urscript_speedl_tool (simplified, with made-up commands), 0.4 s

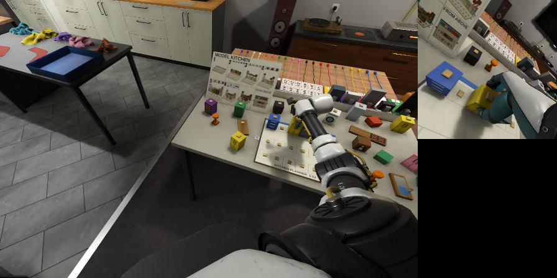R 442 616 615, -1 100 -1, 37 1 93, 45, tips 15 17 124, 23 77 125, 6 77 125, -10 43 56, -22 42 51. Base. Head -24 50. Camera 695, 0 77 64, 100 0 0

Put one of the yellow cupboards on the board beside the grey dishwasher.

speedl(in_tool([-0.002, -0.002, 0.010, 0.00, 0.00, 0.00]), a=5)
rq_move(175)
set_thumb([-0.002, 0.001, -0.002])
set_index([0.003, 0.002, 0.000])
set_middle([0.000, 0.000, 0.000])
set_ring([0.000, 0.000, 0.000])
set_little([0.000, 0.000, 0.000])
set_base([0.000, 0.000, 0.000])
set_head([0.00, 0.00])
